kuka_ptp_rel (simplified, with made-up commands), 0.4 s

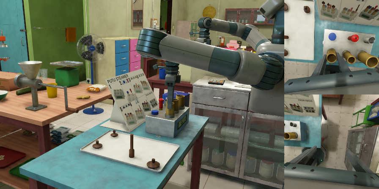R joints 124 60 -104 113 -69 98 -128, 505 -353 320, 0 0 -100, 0 -100 0, 128. L joints 107 34 -107 121 -81 77 -76, 498 126 160, 0 0 -100, 33 -95 0, 41. Torso joints 637. Base. Camera -25 1260 550, 50 -82 -26, -85 -53 2

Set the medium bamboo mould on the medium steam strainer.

L: PTP_REL {A1 -0.01, A2 -0.09, A3 0.06, A4 -0.11, A5 0.11, A6 0.10, A7 -0.03}
L: GRIP(56.1)
